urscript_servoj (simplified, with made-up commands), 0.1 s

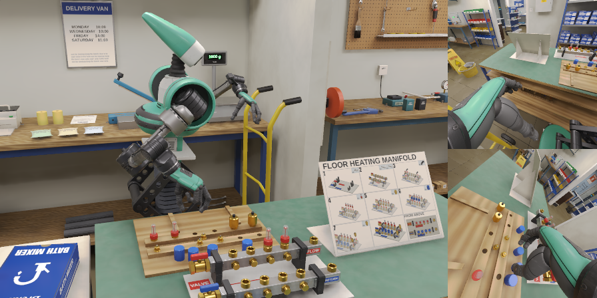R joints -45 3 105 113 87 -96 -51, -54 -581 155, 0 -1 -100, 95 -31 0, 44, tips 15 18 124, 24 76 125, 6 77 126, -10 40 66, -21 39 59. L joints 45 45 -33 129 89 -76 27, 336 22 263, -39 -38 -84, -66 75 -3, 96, tips 15 12 123, 21 -106 124, 4 -106 125, -13 -107 122, -28 -104 102. Torso joints 296. Base. Camera -313 -1709 724, 29 90 -31, 95 -30 1
right: servoj([-0.7912, 0.0463, 1.8274, 1.9775, 1.5120, -1.6674, -0.8951])
right: rq_move(139)
right: set_thumb([0.015, 0.018, 0.124])
right: set_index([0.024, 0.076, 0.125])
right: set_middle([0.006, 0.077, 0.126])
right: set_ring([-0.010, 0.040, 0.066])
right: set_little([-0.021, 0.039, 0.059])
left: servoj([0.7867, 0.7835, -0.5770, 2.2457, 1.5523, -1.3248, 0.4634])
left: rq_move(0)
left: set_thumb([0.015, 0.012, 0.123])
left: set_index([0.021, -0.106, 0.124])
left: set_middle([0.004, -0.106, 0.125])
left: set_ring([-0.013, -0.107, 0.122])
left: set_little([-0.028, -0.104, 0.102])
set_torso([0.296])
set_base([0.000, 0.000, 0.0000])

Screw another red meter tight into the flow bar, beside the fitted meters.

right: servoj([-0.8453, -0.0031, 1.7899, 1.9153, 1.6396, -1.7897, -1.2383])
right: rq_move(138)
right: set_thumb([0.014, 0.018, 0.125])
set_base([0.000, 0.000, -0.0006])
